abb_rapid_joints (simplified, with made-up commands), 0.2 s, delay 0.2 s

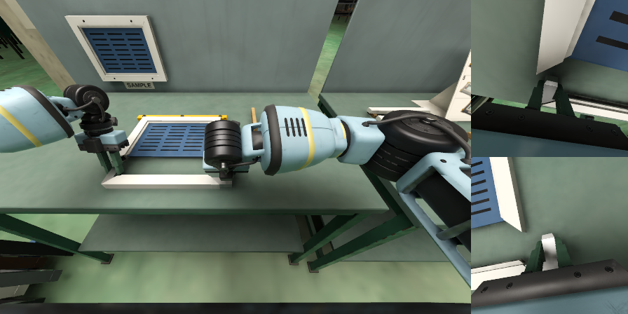R joints 119 11 -93 102 -117 89 93, 513 21 21, 42 -1 -91, 0 -100 1, 23. L joints 121 51 -95 78 -79 104 28, 519 379 21, -36 1 -93, -1 -100 0, 23. Torso joints 357. Base. Head 0 47. Camera 211 0 407, 68 0 -73, 0 -100 0
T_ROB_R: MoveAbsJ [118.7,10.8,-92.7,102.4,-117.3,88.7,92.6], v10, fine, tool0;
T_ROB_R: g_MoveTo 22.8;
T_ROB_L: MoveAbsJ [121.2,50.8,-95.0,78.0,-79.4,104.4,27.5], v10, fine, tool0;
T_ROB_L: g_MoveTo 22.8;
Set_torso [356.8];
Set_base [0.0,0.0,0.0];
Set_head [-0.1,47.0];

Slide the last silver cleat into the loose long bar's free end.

T_ROB_R: MoveAbsJ [118.6,10.2,-92.5,101.9,-117.4,88.6,92.8], v20, fine, tool0;
T_ROB_R: g_MoveTo 12.9;
T_ROB_L: MoveAbsJ [121.2,50.8,-95.0,78.1,-79.5,104.3,27.6], v10, fine, tool0;
T_ROB_L: g_MoveTo 12.8;
